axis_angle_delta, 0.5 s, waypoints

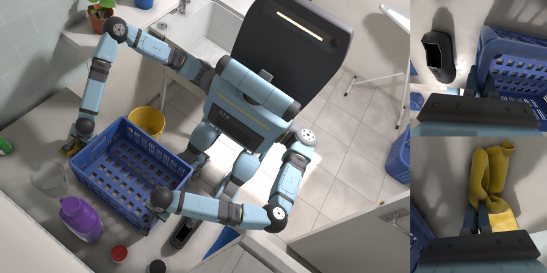R 591 -511 884, 4 -21 -98, 18 -96 21, 6. L 664 -21 1006, 0 0 -100, 0 -100 0, 10. Camera 935 116 2107, -52 -15 -84, -56 80 20

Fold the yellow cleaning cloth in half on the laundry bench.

right position: 0.1 0.0 0.8; rotation: 0.76 -0.09 -0.65 1.2; gripper: 0.5
left position: 0.0 0.0 0.0; rotation: -0.12 0.75 0.66 0.1; gripper: 0.0
